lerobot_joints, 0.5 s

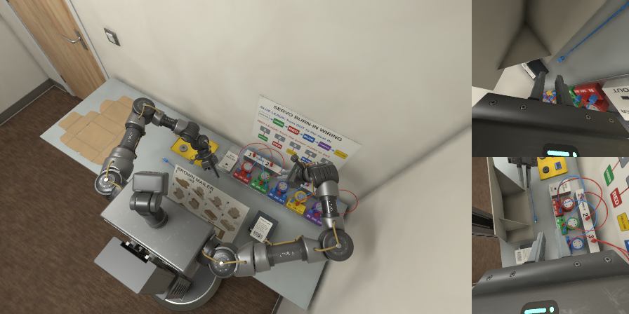R joints 112 56 -95 98 -72 39 54, 519 -288 350, 0 59 -81, 100 -1 0, 21. L joints 91 27 -111 107 -29 22 -67, 427 6 155, -31 -68 -66, 77 23 -59, 21. Torso joints 756. Base. Camera -38 -296 1404, 44 20 -88, 51 -86 6
{"right_j1.pos": 112.5, "right_j2.pos": 55.5, "right_j3.pos": -95.3, "right_j4.pos": 97.6, "right_j5.pos": -72.2, "right_j6.pos": 39.2, "right_j7.pos": 54.3, "right_grip.pos": 19, "left_j1.pos": 90.8, "left_j2.pos": 27.3, "left_j3.pos": -111.4, "left_j4.pos": 107.0, "left_j5.pos": -28.5, "left_j6.pos": 21.9, "left_j7.pos": -66.8, "left_grip.pos": 19, "t1.pos": 755.7, "forward.pos": 0.0, "left.pos": 0.0, "turn_left.pos": 0.0}

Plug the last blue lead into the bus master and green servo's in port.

{"right_j1.pos": 112.2, "right_j2.pos": 55.7, "right_j3.pos": -95.2, "right_j4.pos": 97.9, "right_j5.pos": -71.9, "right_j6.pos": 39.0, "right_j7.pos": 54.4, "right_grip.pos": 19, "left_j1.pos": 83.9, "left_j2.pos": 15.0, "left_j3.pos": -119.5, "left_j4.pos": 89.4, "left_j5.pos": -17.1, "left_j6.pos": 31.1, "left_j7.pos": -118.9, "left_grip.pos": 19, "t1.pos": 759.3, "forward.pos": 0.0, "left.pos": 0.0, "turn_left.pos": 0.0}
